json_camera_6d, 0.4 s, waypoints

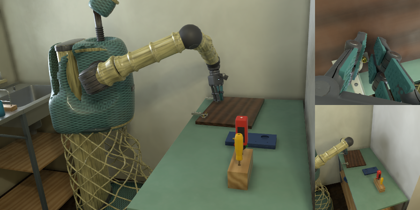R 378 -44 2037, 18 97 18, -82 25 -51, 16. Base. Camera 702, -9 -94 -32
{"arm": {"position": [0.378, -0.044, 2.037], "rotation": [0.542, 0.059, -0.838, -0.821, 0.250, -0.513], "gripper": 0.016}, "base": [0.000, 0.000, 0.000]}

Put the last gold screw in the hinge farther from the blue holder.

{"arm": {"position": [0.375, -0.066, 2.024], "rotation": [0.548, 0.058, -0.834, -0.815, 0.259, -0.518], "gripper": 0.016}, "base": [0.000, 0.000, 0.000]}
